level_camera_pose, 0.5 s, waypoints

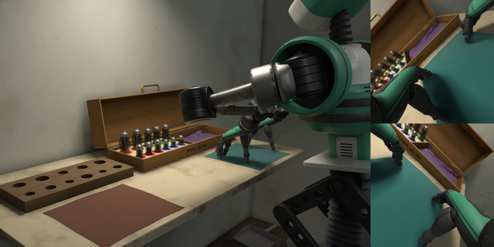R 324 410 1483, 0 100 -2, -88 1 47, 96, tips 15 -13 123, 21 101 126, 4 106 125, -13 107 122, -28 105 102. L 200 411 1328, 0 100 0, 66 0 -75, 96, tips 15 12 123, 21 -106 124, 4 -106 125, -13 -106 122, -28 -102 104. Base. Camera 1209, 0 21 98, 100 -2 0
R581602621500600498412501547096t500500500i500500500m500500500r500500500l500500500 L550603582500600500566500425096t500500500i500500500m500500500r500500500l500500500 B500500500

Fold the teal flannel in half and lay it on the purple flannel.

R581603621499600499412500547096t500501500i500504498m500500499 L550604582500600500566500425096t500500501l499497498
